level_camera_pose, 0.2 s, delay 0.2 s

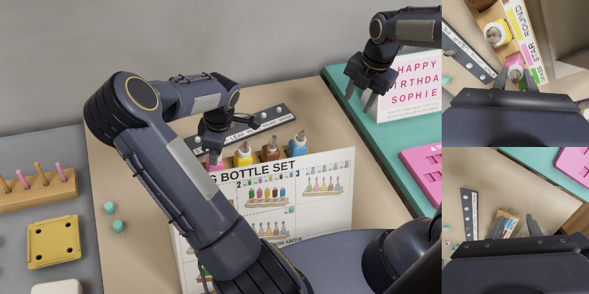R 389 720 741, 0 100 0, 73 0 -68, 47. L 32 837 647, 0 100 0, -24 0 -97, 34. Base. Camera 951, 4 78 63, 100 -5 0
R597680435500600500573500432047 L508709412500600500476500403034 B500500500

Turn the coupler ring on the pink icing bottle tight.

L508709412500600500413500451044
